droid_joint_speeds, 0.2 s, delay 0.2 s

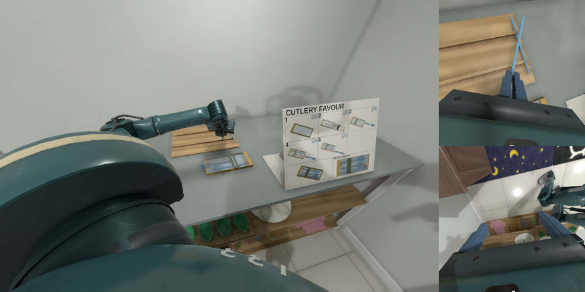R joints 12 135 -42 115 -41 53 104, 286 -481 166, 8 16 -98, -87 49 1, 107. L joints 36 69 -37 105 -137 76 61, 513 454 81, 50 30 -81, 52 -86 1, 5. Torso joints 328. Base. Head 45 40. Camera 89 60 486, 54 54 -64, 71 -71 0

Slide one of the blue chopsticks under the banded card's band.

[0.00, 0.00, 0.00, 0.00, 0.00, 0.00, 0.00, 0.02, -0.44, 0.81, -0.02, 0.32, 0.48, -1.01, -0.37, 1.00, 0.000, 0.000, 0.000, 0.00, 0.00, 0.00]
